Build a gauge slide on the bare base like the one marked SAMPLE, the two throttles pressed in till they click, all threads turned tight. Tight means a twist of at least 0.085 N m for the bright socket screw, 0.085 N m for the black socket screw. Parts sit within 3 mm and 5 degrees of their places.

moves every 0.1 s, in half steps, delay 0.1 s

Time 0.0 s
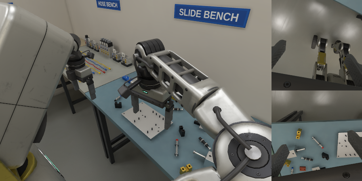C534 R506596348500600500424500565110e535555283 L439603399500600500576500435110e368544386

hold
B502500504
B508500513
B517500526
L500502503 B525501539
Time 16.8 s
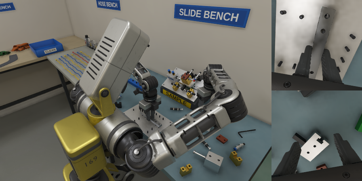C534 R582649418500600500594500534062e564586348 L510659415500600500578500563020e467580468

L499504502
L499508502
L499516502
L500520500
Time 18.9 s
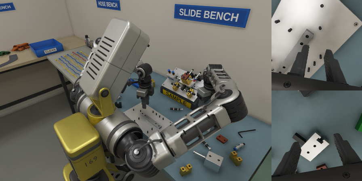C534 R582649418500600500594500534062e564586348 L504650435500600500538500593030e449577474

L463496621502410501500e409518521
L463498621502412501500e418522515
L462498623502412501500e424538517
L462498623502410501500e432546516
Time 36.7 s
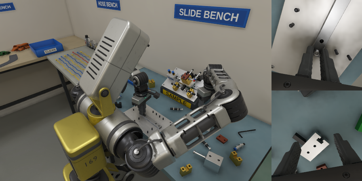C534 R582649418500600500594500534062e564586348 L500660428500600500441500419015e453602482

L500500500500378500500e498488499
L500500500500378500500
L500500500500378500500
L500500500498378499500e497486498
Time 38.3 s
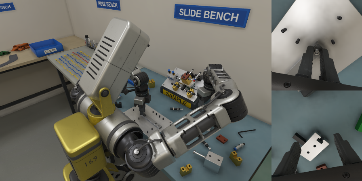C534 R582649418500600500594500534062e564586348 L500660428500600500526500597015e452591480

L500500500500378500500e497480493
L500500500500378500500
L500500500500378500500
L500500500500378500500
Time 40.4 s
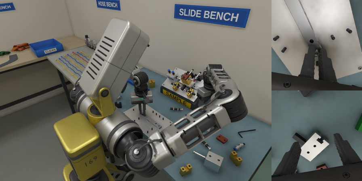C534 R582649418500600500594500534062e564586348 L500659427500600500400500507009e452583477

L502500501500622500500
L503500500500622500500e504516505
L503500500501622498500
L503500500501622498500
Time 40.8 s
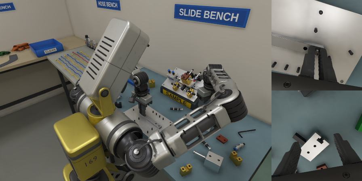C534 R582649418500600500594500534062e564586348 L500659428499600500442500582009e452588479

L503500500498622499500e502518504
L503500500498624499500
L503500500498624499500
L504500498498622499500e503514502
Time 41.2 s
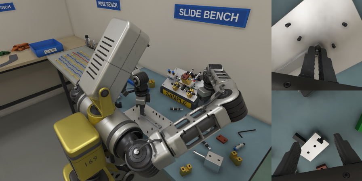C534 R582649418500600500594500534062e564586348 L500660428499600500527500596009e452592480

L502500497500622500500
L502500497498622499500
L502500497498622499500e500512503
L502500497498622499500
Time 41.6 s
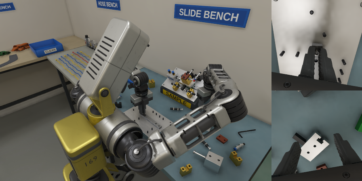C534 R582649418500600500594500534062e564586348 L500660428499600500592500539009e453595481

L502500497500624500500
L501500496498624499500e500512503
L501500496498622499500
L500500497500622500500
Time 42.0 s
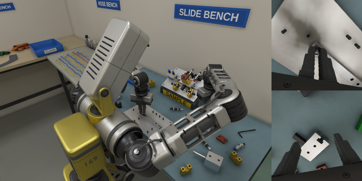C534 R582649418500600500594500534062e564586348 L500660428500600500588500453009e453598482

L500500497499624502500
L500500497499624502500e502510501
L500500497500622500500
L500500497500622500500
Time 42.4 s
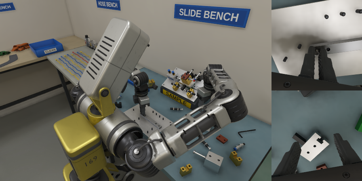C534 R582649418500600500594500534062e564586348 L500660428500600500518500402009e453601482

L500500497500622500500e502508501
L498500499500596500500
L500500500500550500500
hold
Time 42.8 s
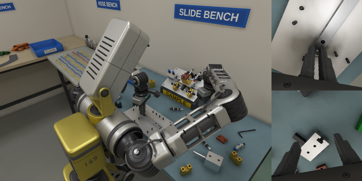C534 R582649418500600500594500534062e564586348 L500660428500600500441500419009e453602483

hold
hold
L500500500500500500510
L500500500500500500505
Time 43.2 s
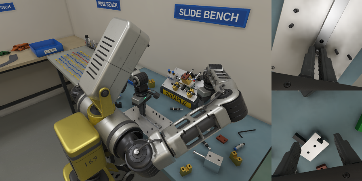C534 R582649418500600500594500534062e564586348 L500660428500600500436500424009e453603483

hold
hold
L500500500500472500500
L500500500500426500500
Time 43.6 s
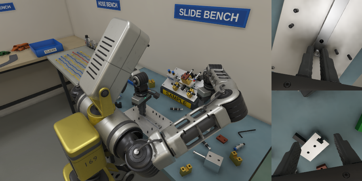C534 R582649418500600500594500534062e564586348 L500660428500600500436500424014e453603483

L500500500500392500500e498486499
L500500500500380500500
L500500500500376500500
L500500500500376500500
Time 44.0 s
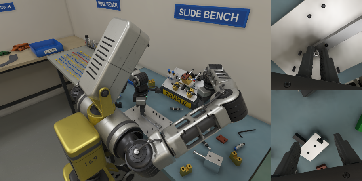C534 R582649418500600500594500534062e564586348 L500660428500600500498500400014e453601482

L500500500500378500500e498486499
L500500500498378499500
L500500500498378499500
L500500500500378500500e497482498
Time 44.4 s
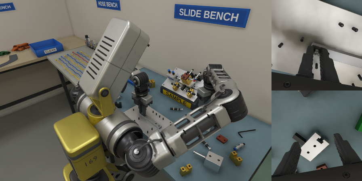C534 R582649418500600500594500534062e564586348 L500660428500600500577500436014e453599482

L500500500500378500500
L501500498500378500500
L498500499500378500500
L500500500500376500500e497482498
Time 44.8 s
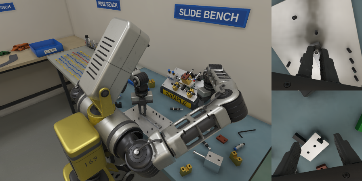C534 R582649418500600500594500534062e564586348 L500660428500600500598500519014e453596481

L500500500500376500500
L500500500500378500500
L500500500500378500500
L500500500500378500500e499482494
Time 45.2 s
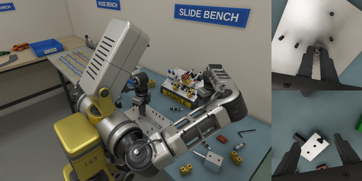C534 R582649418500600500594500534062e564586348 L500660428500600500546500589014e452593480

L500500500500378500500
L500500500500378500500
L500500500500378500500e497480493
L500500500500378500500
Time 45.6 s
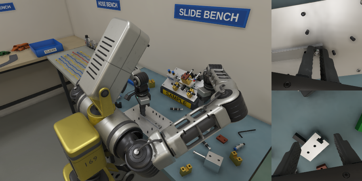C534 R582649418500600500594500534062e564586348 L500660428500600500460500592014e452590480

L500500500500378500500
L500500500500378500500
L500500500500378500500e501476488
L500500500500378500500
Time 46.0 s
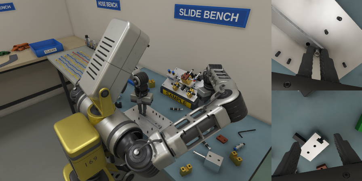C534 R582649418500600500594500534062e564586348 L500660428500600500404500527014e452586478

L500498500500404500500
L500500500500450500500
L500500500
hold
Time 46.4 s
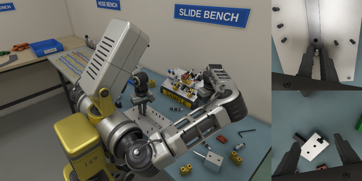C534 R582649418500600500594500534062e564586348 L500660428500600500407500462014e452582476

hold
L500500500500500500486
hold
hold
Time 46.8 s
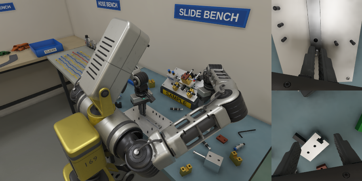C534 R582649418500600500594500534062e564586348 L500660428500600500408500462009e452582476

hold
L500500500500528500500
L500500500500574500500
L500500500500608500500
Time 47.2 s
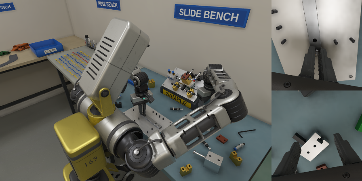C534 R582649418500600500594500534062e564586348 L500660428500600500403500475009e452582477

L500500500500620500500e503516507
L500500500500622500500
L502500501500624500500
L503500500500624500500
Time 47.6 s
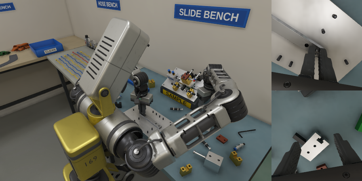C534 R582649418500600500594500534062e564586348 L500660428500600500419500558009e452586478

L503500500500622500500e502514504
L503500500500622500500
L503500500498622499500
L503500500498622499500
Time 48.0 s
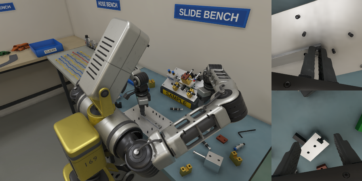C534 R582649418500600500594500534062e564586348 L500660428499600500495500600009e452590480

L503500500498622499500e499512504
L502500497498622499500
L502500497498622499500
L502500497498624499500e499512504
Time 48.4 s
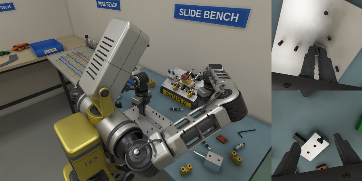C534 R582649418500600500594500534062e564586348 L500660428499600500574500567009e452594481

L502500497498624499500
L502500497498622499500
L502500497498622499500
L501500496500622500500e499508504
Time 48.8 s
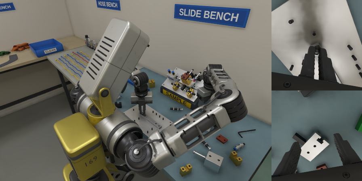C534 R582649418500600500594500534062e564586348 L500660428500600500599500485009e453597482

L500500497500622500500
L500500497499624502500
L500500497499624502500
L500500497499622502500e500508503
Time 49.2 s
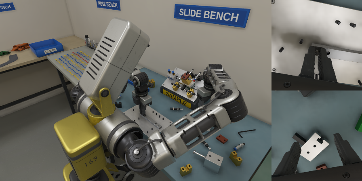C534 R582649418500600500594500534062e564586348 L500660428500600500550500413009e453600482

L500500497500622500500
L500500497500622500500
L500500497500622500500e502510501
L498500499499596502500
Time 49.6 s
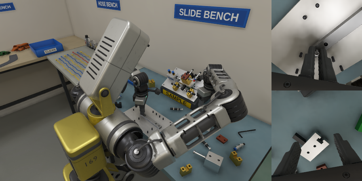C534 R582649418500600500594500534062e564586348 L500660428500600500464500407009e453602482

L500500500499550502500
hold
hold
hold
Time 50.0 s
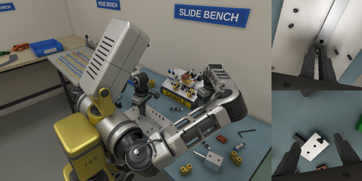C534 R582649418500600500594500534062e564586348 L500660428500600500436500423009e453603483

L500500500500500500510
L500500500500500500505
hold
hold
L500500500500472500500
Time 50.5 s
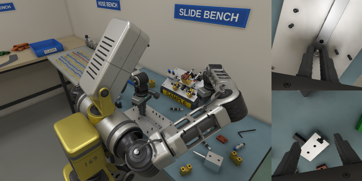C534 R582649418500600500594500534062e564586348 L500660428500600500436500423014e453603483

L500500500500426500500
L500500500500392500500e498488499
L500500500500380500500
L500500500500378500500
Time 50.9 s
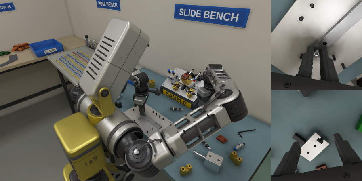C534 R582649418500600500594500534062e564586348 L500660428500600500476500403014e453602482

L498500499500378500500e500486497
L500500500500376500500
L501500498500376500500
L500500500500378500500e501486496
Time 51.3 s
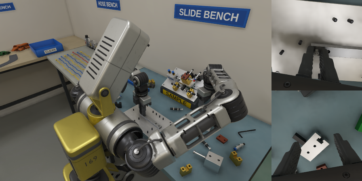C534 R582649418500600500594500534062e564586348 L500660428500600500561500420014e453599482

L500500500500378500500
L500500500500378500500
L500500500500378500500e497484498
L500500500500378500500
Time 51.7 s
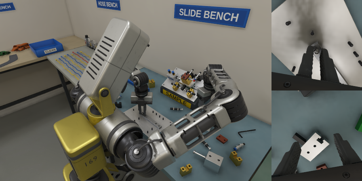C534 R582649418500600500594500534062e564586348 L500660427500600500600500497014e453597482

L500500500500378500500
L500500500501378498500
L500500500500378500500e499482494
L500500500500378500500
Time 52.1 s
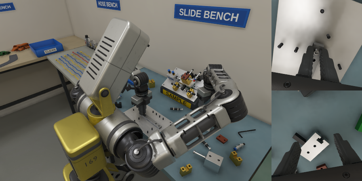C534 R582649418500600500594500534062e564586348 L500660428500600500565500576014e452594481

L500498500500376500500
L500500500500376500500
L500500500500378500500e499480494
L500500500500378500500
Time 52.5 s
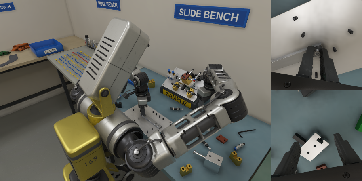C534 R582649418500600500594500534062e564586348 L500660428500600500481500598014e452591480

L500500500500378500500
L500500500500378500500e499480492
L500500500500378500500
L500500500500378500500
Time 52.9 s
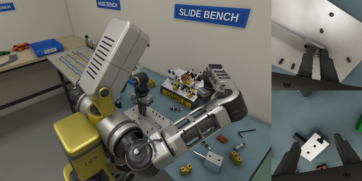C534 R582649418500600500594500534062e564586348 L500660428500600500412500547014e452587479

L500500500500378500500
L500500500500404500500e501480491
L500500500500450500500
hold
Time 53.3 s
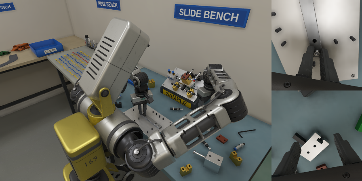C534 R582649418500600500594500534062e564586348 L500660428500600500405500468014e452583477

hold
hold
L500500500500502500486
hold
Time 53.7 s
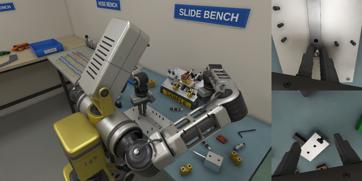C534 R582649418500600500594500534062e564586348 L500660428500600500408500462014e452582477

L500500500500500500500
hold
L500500500500526500500
L500500500500574500500
L500500500500608500500
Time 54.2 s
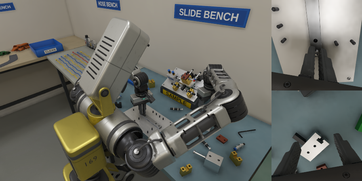C534 R582649418500600500594500534062e564586348 L500660427500600500405500468009e452583477

L500500500500620500500
L502500501500622500500e501516506
L502500501500622500500
L503500500500622500500
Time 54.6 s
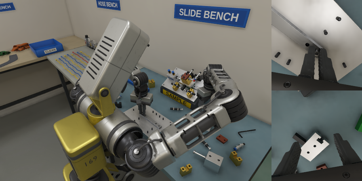C534 R582649418500600500594500534062e564586348 L500660428500600500413500549009e452587479

L503500500500624500500
L503500500501624498500e501514506
L503500500500622497500
L503500500498622499500
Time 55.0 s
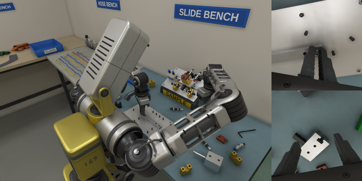C534 R582649418500600500594500534062e564586348 L500660428499600500484500599009e452591480

L503500500500622500500e499512504
L504500498500622500500
L502500497498622499500
L502500497498622499500
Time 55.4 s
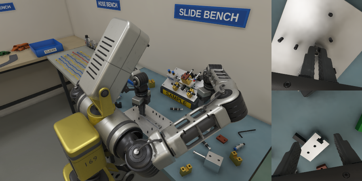C534 R582649418500600500594500534062e564586348 L500660428500600501566500575009e453594481

L502500497498624499500e500510503
L502500497500624500500
L502500497500622500500
L501500496499622502500
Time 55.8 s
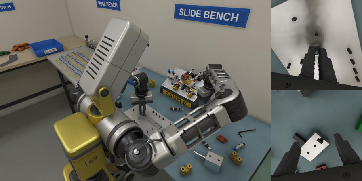C534 R582648418500600500594500534062e564586348 L500660428500600501600500495009e453597482

L501500496499622502500e500510503
L500500497499622502500
L500500497499624502500
L500500497499624502500e499510504
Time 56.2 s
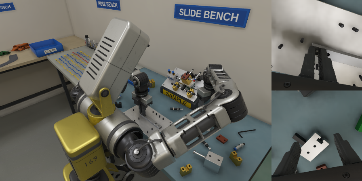C534 R582649418500600500594500534062e564586348 L500660428500600501560501420009e453600482

L500500497500622500500
L500500497500622500500
L498500499499622502500e502510501
L498500499499596502500
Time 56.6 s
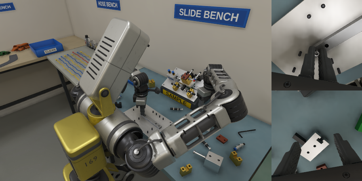C534 R582649418500600500594500534062e564586348 L500660428500600501475501403009e453602482

L500500500500550500500
hold
hold
hold
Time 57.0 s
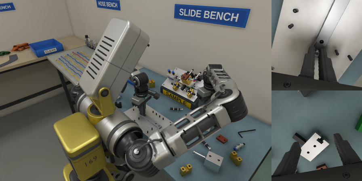C534 R582649418500600500594500534062e564586348 L500660428500600500435500424009e453603483

L500500500500498500510
L500500500500500500505
L500500500500500500500
hold
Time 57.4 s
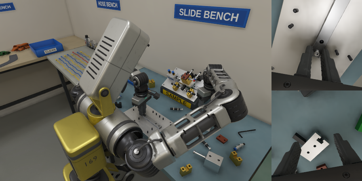C534 R582649418500600500594500534062e564586348 L500660428500600500436500424014e453603483

L500500500500474500500
L500500500500430500500
L500500500500396500500e498488499
L500500500500384500500
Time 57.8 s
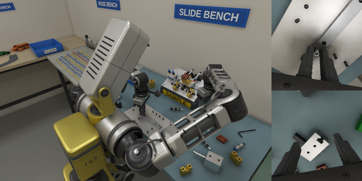C534 R582649418500600500594500534062e564586348 L500660428500600500464500407014e453603483

L500498500500384500500
L500500500500384500500e498488499
L500500500500384500500
L500500500500382500500
